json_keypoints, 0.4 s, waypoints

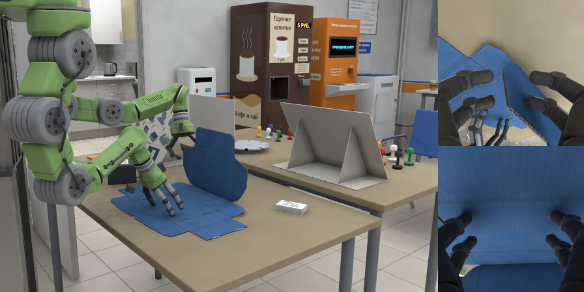R 350 50 25, 41 16 -90, -35 94 1, 101, tips 18 -58 146, 18 59 146, -18 58 147, -18 -58 147. L 474 295 107, 2 -31 -95, 95 -28 12, 40, tips 18 28 130, 18 -28 130, -18 -28 130, -18 27 132. Base. Camera 118 -1259 510, 29 93 -22, 95 -30 0
{"right": {"points": [300.1, 30.2, 132.5, 370.9, -7.2, 24.5, 328.3, 106.4, 25.4], "thumb": [18.2, -58.2, 146.3], "index": [18.4, 59.0, 146.4], "middle": [-18.4, 58.0, 146.8], "ring": [-18.4, -58.0, 146.7]}, "left": {"points": [471.3, 331.8, 221.1, 502.8, 286.1, 110.6, 445.6, 303.0, 103.6], "thumb": [18.2, 28.2, 130.4], "index": [18.4, -27.8, 130.4], "middle": [-18.4, -27.7, 130.4], "ring": [-18.4, 27.3, 132.0]}, "base": [0.0, 0.0, 0.000]}

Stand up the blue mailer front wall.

{"right": {"points": [299.7, 29.5, 117.6, 367.6, -1.9, 9.8, 330.5, 97.5, 9.6], "thumb": [19.8, -53.7, 147.8], "index": [18.4, 59.0, 147.4], "middle": [-18.4, 58.4, 146.7], "ring": [-18.4, -58.4, 146.7]}, "left": {"points": [480.0, 333.6, 211.7, 508.0, 283.8, 102.0, 455.9, 311.5, 92.4], "thumb": [18.2, 27.8, 131.0], "index": [18.4, -28.2, 131.2], "middle": [-18.4, -28.2, 131.2], "ring": [-18.4, 25.9, 131.6]}, "base": [0.1, 0.0, 0.000]}
